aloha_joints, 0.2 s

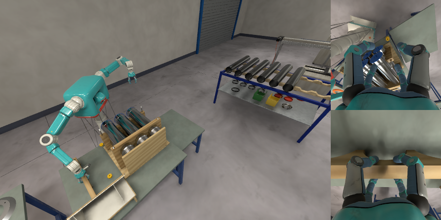R joints -37 54 9 80 65 -58 60, 79 -659 224, 0 0 -100, 3 -100 0, 47, tips 0 -30 122, 30 0 122, 0 31 123, -31 0 122. L joints 94 72 -69 109 -71 97 118, 416 268 692, 0 1 -100, 51 86 1, 66, tips 0 40 123, 39 0 123, 0 -40 123, -40 0 123. Torso joints 580. Base. Camera 891 -1196 1464, -6 77 -64, 100 4 -4
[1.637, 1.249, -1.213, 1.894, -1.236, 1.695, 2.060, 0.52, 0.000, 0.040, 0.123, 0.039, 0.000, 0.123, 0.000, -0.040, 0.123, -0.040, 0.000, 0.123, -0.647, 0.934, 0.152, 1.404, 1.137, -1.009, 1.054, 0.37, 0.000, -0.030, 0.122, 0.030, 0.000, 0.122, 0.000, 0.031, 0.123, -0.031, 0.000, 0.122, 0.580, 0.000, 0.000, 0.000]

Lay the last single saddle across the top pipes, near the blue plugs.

[1.636, 1.251, -1.213, 1.895, -1.236, 1.694, 2.059, 0.52, 0.000, 0.040, 0.123, 0.040, 0.000, 0.123, 0.000, -0.041, 0.123, -0.040, 0.000, 0.124, -0.677, 0.942, 0.169, 1.443, 1.139, -1.015, 1.071, 0.26, 0.000, -0.004, 0.110, -0.004, 0.000, 0.104, 0.000, -0.005, 0.102, 0.004, 0.000, 0.103, 0.580, 0.000, 0.000, 0.000]
